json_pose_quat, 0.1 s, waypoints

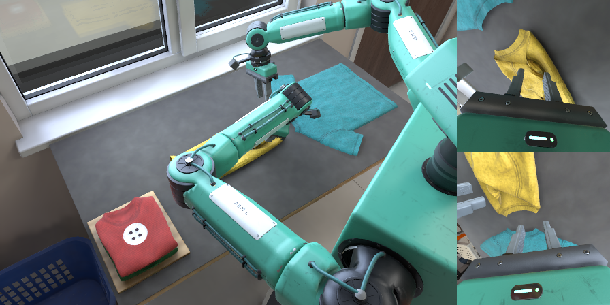R 592 -333 89, -27 9 -96, 90 -32 -29, 36. L 495 -223 68, 34 -12 -93, -46 84 -28, 36. Base. Camera 133 499 921, 37 -52 -77, -80 -60 2
{"right": {"position": [0.592, -0.333, 0.089], "rotation": [0.117, -0.808, -0.570, 0.085], "gripper": 0.036}, "left": {"position": [0.495, -0.223, 0.068], "rotation": [0.151, -0.262, 0.947, -0.105], "gripper": 0.036}, "base": [0.000, 0.000, 0.000]}

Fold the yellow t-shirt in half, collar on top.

{"right": {"position": [0.594, -0.321, 0.080], "rotation": [0.108, -0.808, -0.574, 0.075]}, "left": {"position": [0.491, -0.231, 0.065], "rotation": [0.134, -0.361, 0.916, -0.113]}}
